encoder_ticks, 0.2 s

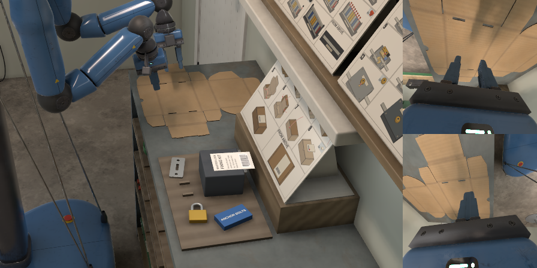R joints -26 -1 121 2 -105 -62, 418 -42 127, 21 13 -97, -98 3 -21, 0. L joints -3 8 102 20 -101 -81, 504 118 97, 12 -34 -93, 99 3 12, 40. Torso joints 769. Base. Camera 160 -1668 1124, 20 79 -59, 97 -22 3
1750,2034,3421,2067,852,1343,0,2012,2138,3214,2275,898,1128,40,769,0,0,2048

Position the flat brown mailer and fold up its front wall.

1750,2033,3421,2068,852,1343,0,1992,2185,3092,2331,942,1132,40,769,0,0,2048
